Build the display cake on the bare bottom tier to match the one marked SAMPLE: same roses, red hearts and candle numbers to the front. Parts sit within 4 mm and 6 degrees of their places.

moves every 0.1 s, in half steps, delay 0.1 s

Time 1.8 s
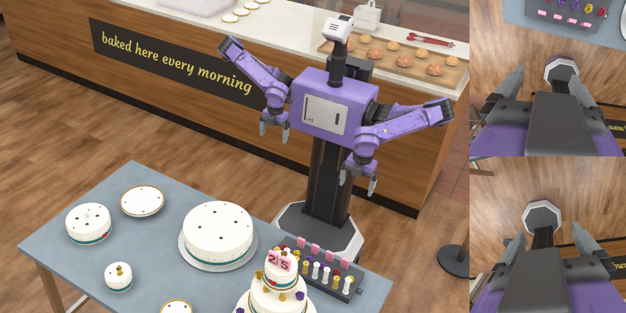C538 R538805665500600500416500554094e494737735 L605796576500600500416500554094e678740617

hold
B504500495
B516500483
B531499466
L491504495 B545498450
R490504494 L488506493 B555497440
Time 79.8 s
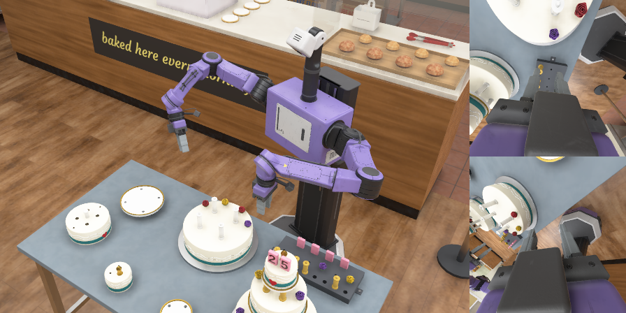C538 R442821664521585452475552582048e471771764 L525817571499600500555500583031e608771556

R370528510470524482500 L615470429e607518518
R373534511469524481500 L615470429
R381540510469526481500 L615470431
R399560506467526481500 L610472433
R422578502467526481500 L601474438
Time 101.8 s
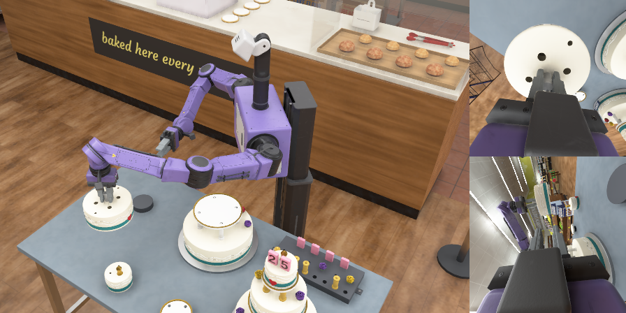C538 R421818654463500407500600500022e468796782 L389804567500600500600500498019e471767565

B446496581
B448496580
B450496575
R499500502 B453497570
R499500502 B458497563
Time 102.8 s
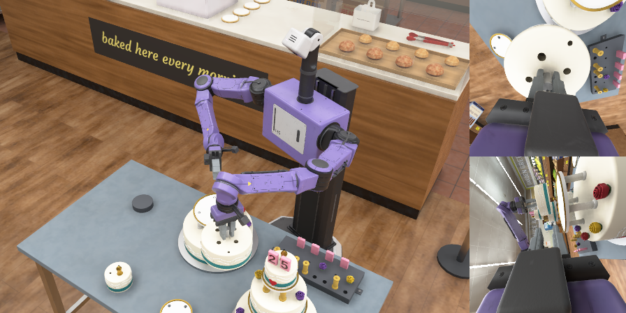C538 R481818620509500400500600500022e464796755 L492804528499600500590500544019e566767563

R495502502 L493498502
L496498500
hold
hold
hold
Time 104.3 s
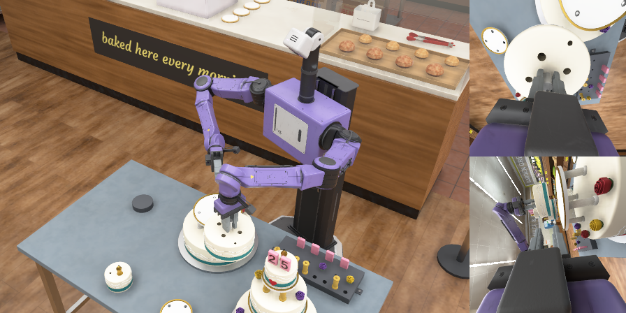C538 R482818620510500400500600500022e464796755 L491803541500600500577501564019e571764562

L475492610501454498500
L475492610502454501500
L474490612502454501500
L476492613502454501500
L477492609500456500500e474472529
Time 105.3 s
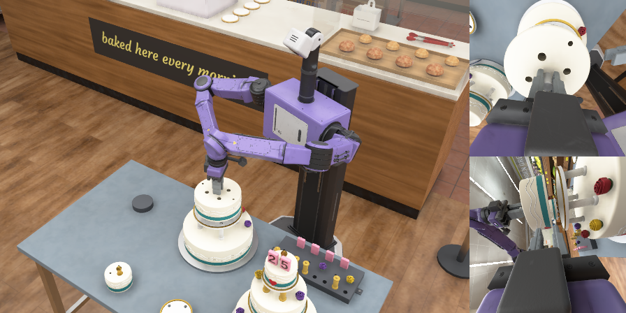C538 R481818620510500400500600500022e464796755 L481803582500600500527500596019e565754571

L500522504
hold
L502500501
hold
hold
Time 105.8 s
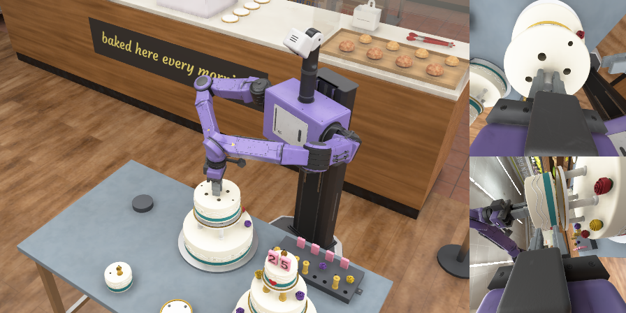C538 R482818620510500400500600500022e464796755 L481807584500600500524500597019e564755571

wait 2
L500504500500498500500
L502512501
L502518501500496500500e501514492
L502518501e501514492
L502516501
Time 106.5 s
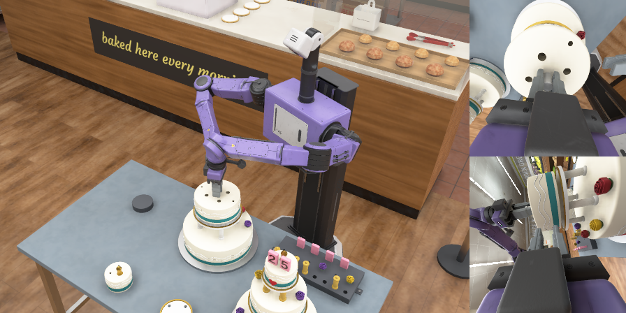C538 R482818620510500400500600500022e464796755 L481810584500600500523500597019e564755570

L502512501
L502506501
hold
hold
L500498500
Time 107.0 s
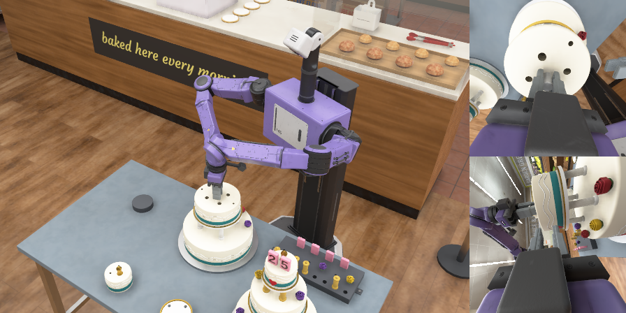C538 R482818620510500400500600500022e464796755 L481812584500600500522500598019e564757569

L500496500
hold
L500498500500500500510
L500498500500500500506
L500498500
L500488500
L500470500500500500519
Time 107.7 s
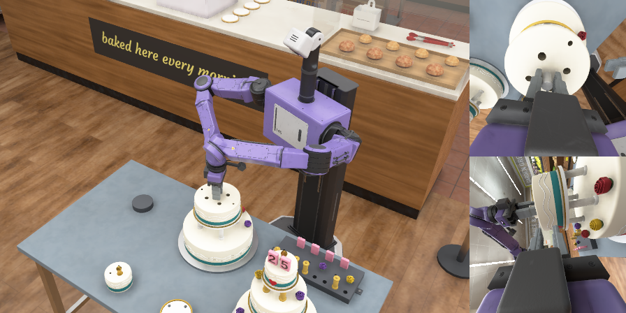C538 R482818620510500400500600500022e464796755 L481812584500600500522500598025e564757570

L502444501
L504428500
L517434494500500500493
L535456486e535482488
L565484471e561496464
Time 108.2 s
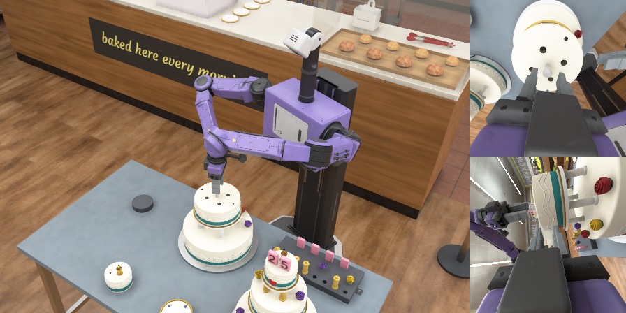C538 R482818620510500400500600500022e464796755 L483800584500600500522500598037e566751571

L590506462e586506450
L610516455e605512444
L619522452
L622526451500502500500
L622528451
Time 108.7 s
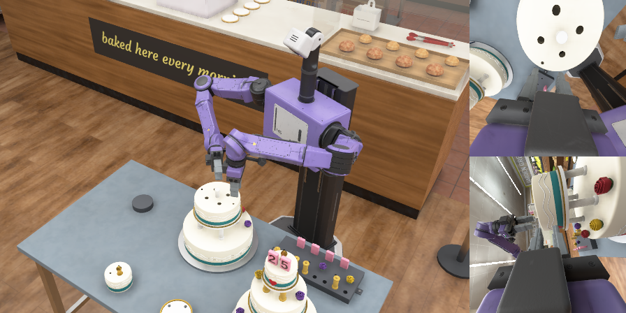C538 R482818620510500401500600500022e464796755 L500801576500600500522500598037e583753562

L620534450501506498500e619542471
L619542452499508497500e616550478
L617550453499514497500e615562485
L614556454499516497500
L612560453501518498500
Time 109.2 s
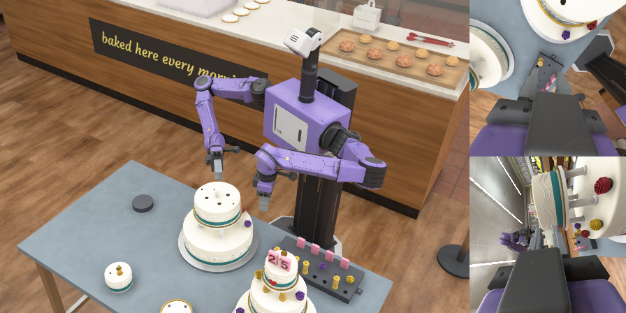C538 R482818620510500401500600500022e464796755 L526808566499600500526501596037e609762556

L610562455501520498500
L612564455501520498500
L612564455499520497500
L610566455499520497500
L607568456499520497500
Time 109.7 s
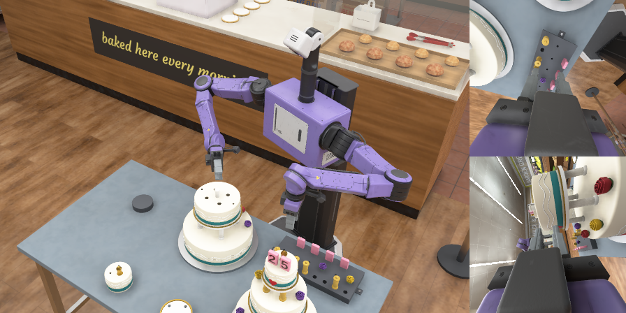C538 R482818620510500401500600500022e464796755 L550821556499600500540500592037e633777559

L602576458501520498500
L597584460501518498500
L584590466501516498500
L571590472498512499500
L553576480498508499500
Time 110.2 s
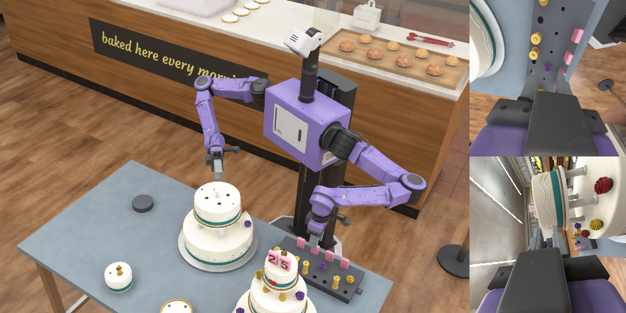C538 R482818620510500401500600500022e464796755 L572840547500600501553500585037e653793573

L535554486498506499500
L518528492
L508512497
hold
hold
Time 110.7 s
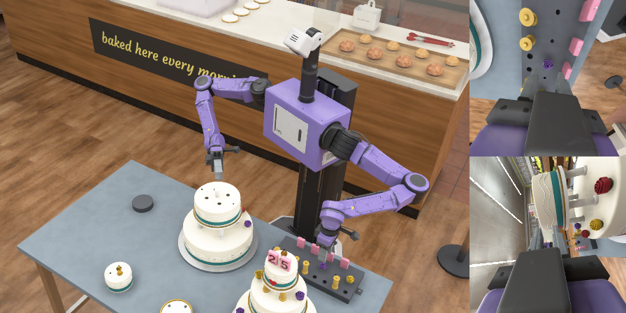C538 R482818620510500400500600500022e464796755 L578849544500600500556500583037e656796577

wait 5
L498500499
hold
hold
hold
L500510500
L500520500
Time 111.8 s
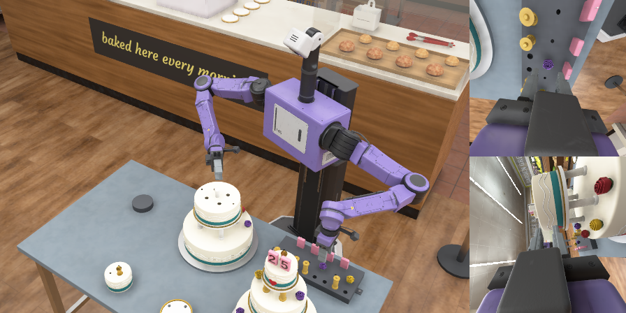C538 R482818620510500400500600500022e464796755 L578849544500600500556500583037e656795576

L500540500
L500556500
L500566500
L502564501
L502550501
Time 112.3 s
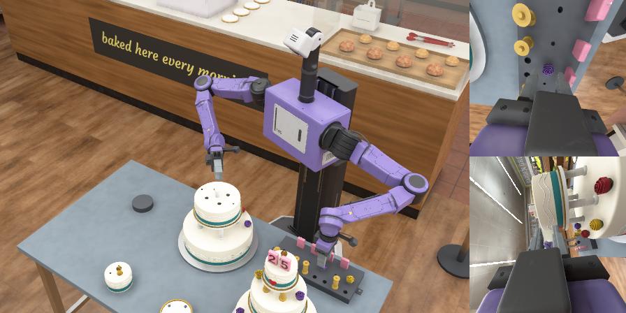C538 R482818620510500400500600500022e464796755 L578859544500600500556500583037e655796576

L500536500
L500520500
hold
hold
L500500500500500500463
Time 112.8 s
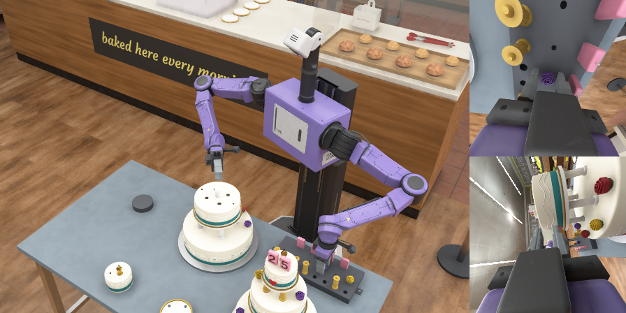C538 R482818620510500400500600500022e464796755 L578865544500600500556500583037e655795575

hold
hold
hold
L500496500
L500484500
L499468502
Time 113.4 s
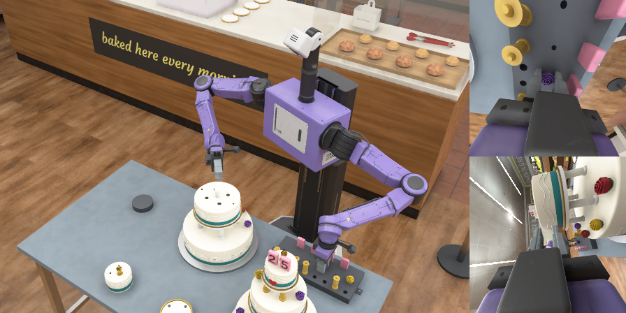C538 R482818620510500400500600500022e464796755 L578865544500600500556500583025e655795575

L499440502
L497418501
L487412506
L471418514
L443426525
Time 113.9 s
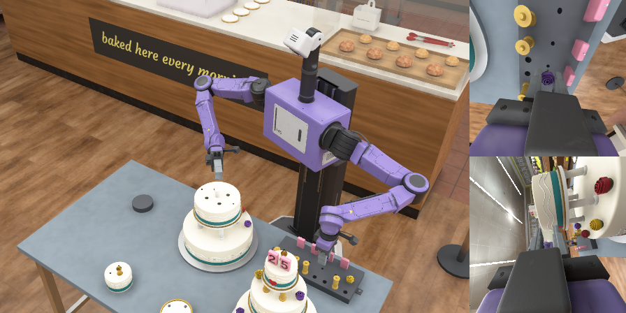C538 R482818620510500400500600500022e464796755 L578853545500600500556500583025e656795576

L420430535
L404430542
L398430546
L396430548
L396430548
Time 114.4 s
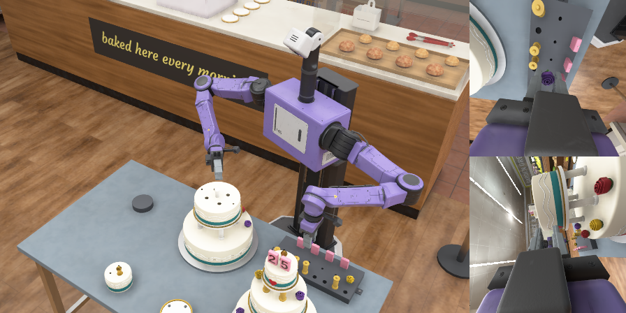C538 R482818620510500400500600500022e464796755 L562837552501600499556500583025e644786565

L396430548
L397430546
L396430548
L396430548
L396428548e394436496
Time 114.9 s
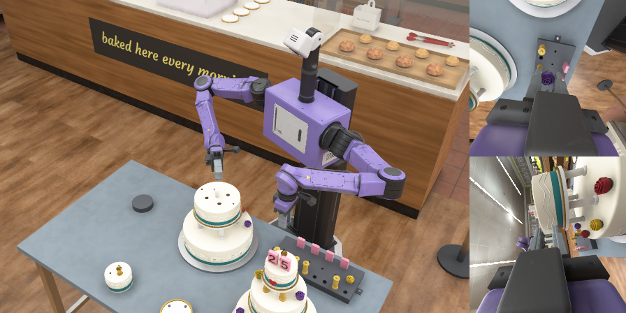C538 R482818620510500400500600500022e464796755 L539822562501600500556500583025e623770556

L397430546
L397430546
L397430546
L396432548
L394434547e395456539
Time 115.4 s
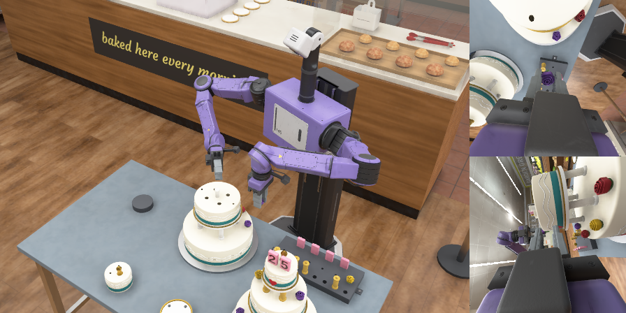C538 R482818620510500400500600500022e464796755 L517807572501600500556500583025e599756558

L391436548e393464544
L389442547
L387452548
L384464550
L382484551e386504572
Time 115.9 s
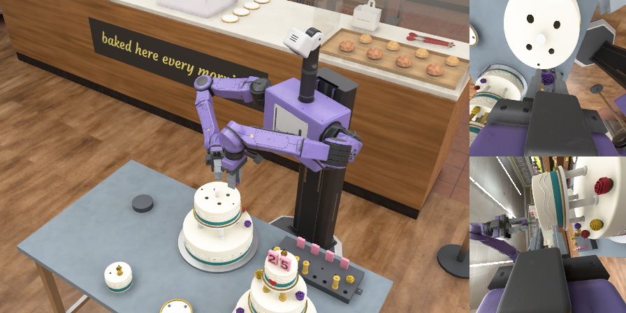C538 R482818620510500400500600500022e464796755 L494794582501600500556499583025e576747568

L382504551
L395526545
L413540537
L442544523
L469538509
